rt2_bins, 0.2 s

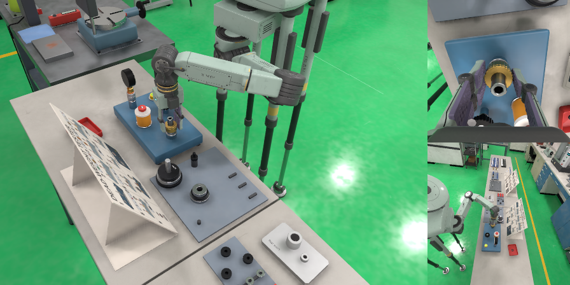R 585 36 96, 0 0 -100, 94 -33 0, 41. Base. Camera 1191 740 908, -55 -46 -70, -66 75 2

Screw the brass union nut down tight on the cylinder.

0 128 128 128 128 128 46 185 128 128 128
